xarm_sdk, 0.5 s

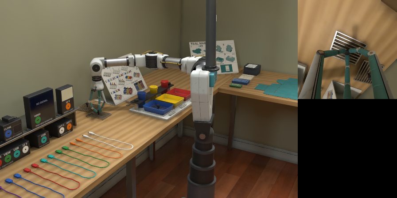R 707 -179 888, 0 0 -100, 95 -30 0, 12, tips 0 -12 198, 10 6 199, -11 6 199. Base. Camera -233 1812 1794, 27 -89 -35, -96 -29 0
arm.set_servo_cartesian([706.5, -179.4, 887.8, -179.9, 0.1, 72.5])
arm.set_gripper_position(57)
arm.move_thumb(0.0, -12.3, 198.4)
arm.move_index(10.4, 5.7, 198.9)
arm.move_middle(-10.8, 6.3, 198.8)
base.move(0.0, 0.0, 0.0)

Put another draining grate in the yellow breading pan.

arm.set_servo_cartesian([706.6, -179.8, 903.3, -180.0, 0.1, 72.5])
arm.set_gripper_position(0)
arm.move_thumb(0.0, 2.3, 193.2)
arm.move_index(-9.6, -5.3, 189.9)
arm.move_middle(8.3, -5.5, 189.6)
